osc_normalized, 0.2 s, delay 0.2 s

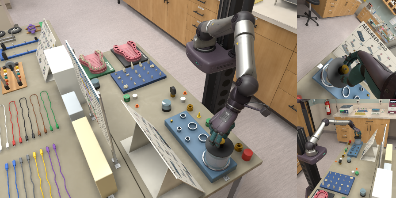R 362 643 177, -1 -1 -100, 95 32 -1, 39, tips 15 19 124, 24 73 125, 5 73 125, -10 41 60, -22 40 54. Base. Camera 792 1080 923, -23 -70 -67, -94 35 -5

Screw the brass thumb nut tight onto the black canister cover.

[0.000, 0.000, 0.000, 0.004, 0.001, 0.507, 0.20, 0.000, 0.000, 0.000, -0.006, 0.000, 0.000, 0.000, 0.000, 0.000, 0.000, -0.003, 0.007, 0.006, -0.005, 0.013, 0.000, 0.000, 0.000]
